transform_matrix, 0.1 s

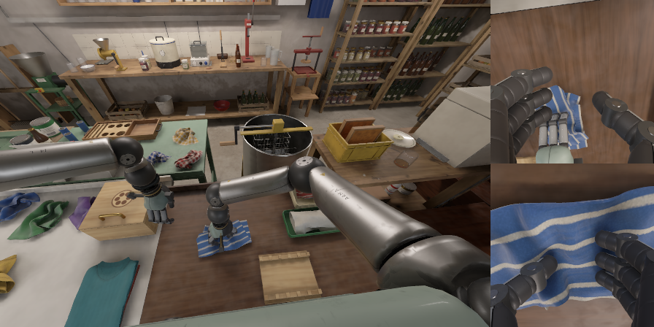R 410 61 17, 0 2 -100, -8 100 2, 37, tips 0 -24 143, 23 31 146, 0 31 146, -23 31 146. L 466 258 186, -1 0 -100, 98 -18 -1, 40, tips 0 30 145, 23 -28 147, 0 -28 147, -23 -28 147. Base. Camera 134 -6 778, 68 -8 -73, -11 -99 0
right matrix: -0.996 -0.084 0.002 0.410 -0.084 0.996 0.022 0.061 -0.004 0.022 -1.000 0.017; gripper: 0.037; thumb: 0.000 -0.024 0.143; index: 0.023 0.031 0.146; middle: 0.000 0.031 0.146; ring: -0.023 0.031 0.146
left matrix: 0.181 0.984 -0.006 0.466 0.984 -0.181 0.000 0.258 -0.001 -0.006 -1.000 0.186; gripper: 0.040; thumb: 0.000 0.030 0.145; index: 0.023 -0.028 0.147; middle: 0.000 -0.028 0.147; ring: -0.023 -0.028 0.147
base: 0.000 0.000 0.000

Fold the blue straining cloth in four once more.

right matrix: -0.997 -0.083 0.001 0.411 -0.083 0.997 0.009 0.058 -0.002 0.009 -1.000 0.013; gripper: 0.032; thumb: 0.000 -0.023 0.144; index: 0.023 0.027 0.147; middle: 0.000 0.027 0.145; ring: -0.023 0.027 0.146
left matrix: 0.181 0.984 -0.006 0.466 0.984 -0.181 0.000 0.257 -0.001 -0.006 -1.000 0.186; thumb: 0.000 0.029 0.145; index: 0.023 -0.027 0.147
